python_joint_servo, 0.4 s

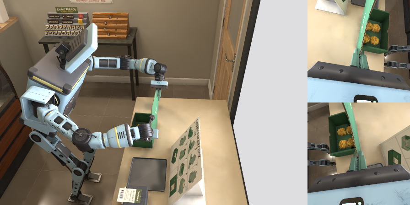R joints 105 32 -69 55 112 -82 -72, 650 -183 173, -2 66 -75, 100 4 1, 2. L joints 100 33 -61 67 103 -80 -60, 636 162 172, 3 -64 -76, -100 -4 0, 2. Torso joints 404. Base. Camera 895 -1256 1259, -16 77 -61, 98 18 -2
right.servo_j([1.833, 0.552, -1.200, 0.968, 1.952, -1.439, -1.258])
right.gripper.move(0.002)
left.servo_j([1.740, 0.580, -1.071, 1.163, 1.806, -1.398, -1.045])
left.gripper.move(0.002)
torso.move(0.404)
base.move(0.000, 0.000, 0.000)

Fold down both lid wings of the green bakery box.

right.servo_j([1.795, 0.771, -1.264, 1.436, 1.808, -1.095, -0.694])
right.gripper.move(0.000)
left.servo_j([1.674, 0.748, -1.102, 1.560, 1.606, -1.136, -0.469])
left.gripper.move(0.000)
torso.move(0.405)
